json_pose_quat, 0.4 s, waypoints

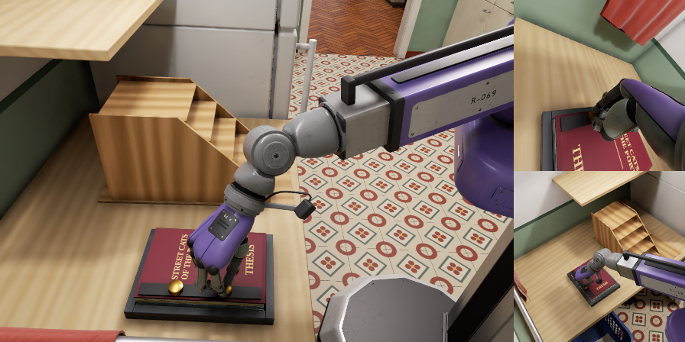R 456 464 66, -1 0 -100, 33 95 -1, 5, tips 14 38 120, 23 58 122, 5 57 121, -8 29 68, -16 31 59. Base. Camera 288 774 576, 29 -73 -62, -92 -40 4
{"arm": {"position": [0.456, 0.464, 0.066], "rotation": [0.004, -0.165, -0.986, 0.002], "gripper": 0.005, "thumb": [0.014, 0.038, 0.120], "index": [0.023, 0.058, 0.122], "middle": [0.005, 0.057, 0.121], "ring": [-0.008, 0.029, 0.068], "little": [-0.016, 0.031, 0.059]}, "base": [0.000, 0.000, 0.000]}

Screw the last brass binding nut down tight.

{"arm": {"position": [0.456, 0.466, 0.063], "rotation": [0.000, -0.502, -0.865, 0.001], "gripper": 0.000, "thumb": [0.017, 0.050, 0.115], "index": [0.022, 0.056, 0.121], "middle": [0.005, 0.054, 0.119], "ring": [-0.008, 0.029, 0.062], "little": [-0.016, 0.031, 0.057]}}
